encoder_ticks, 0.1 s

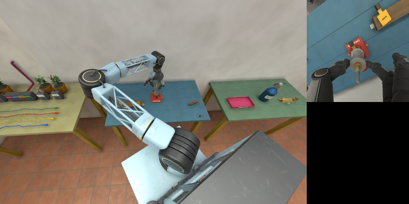R joints -27 79 -84 110 82 82 -111, 619 -263 168, 0 1 -100, 88 48 0, 41, tips 0 -34 175, 30 104 172, 0 31 177, -30 105 171. Torso joints 484. Camera 3 163 926, 51 -33 -80, -54 -84 0
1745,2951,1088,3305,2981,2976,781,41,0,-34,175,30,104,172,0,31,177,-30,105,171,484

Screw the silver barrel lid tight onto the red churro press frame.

1743,2965,1077,3303,2987,2987,1034,26,0,-3,164,30,101,174,0,-12,158,-30,98,175,485
